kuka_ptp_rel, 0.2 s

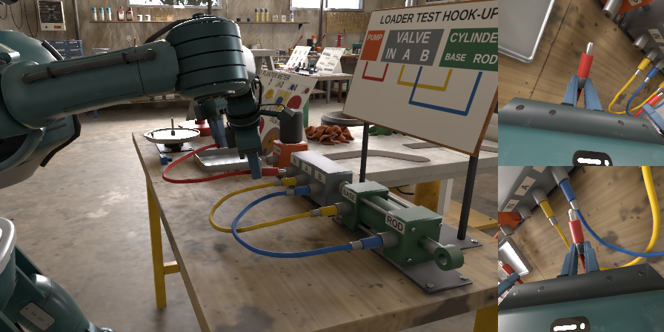R joints 103 25 -106 97 89 -59 91, 511 -26 110, 27 24 -93, -25 -92 -31, 13. L joints 77 56 -72 101 87 -80 61, 507 232 111, 20 -26 -95, 28 -91 31, 13. Torso joints 388. Base. Camera 210 -836 390, 32 90 -30, 94 -33 -1

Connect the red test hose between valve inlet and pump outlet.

R: PTP_REL {A1 -2.47, A2 -6.32, A3 1.01, A4 -7.24, A5 1.86, A6 2.18, A7 -6.20}
R: GRIP(0.0)
L: PTP_REL {A1 -1.08, A2 -1.66, A3 0.37, A4 -4.80, A5 2.39, A6 1.25, A7 -8.69}
L: GRIP(0.0)
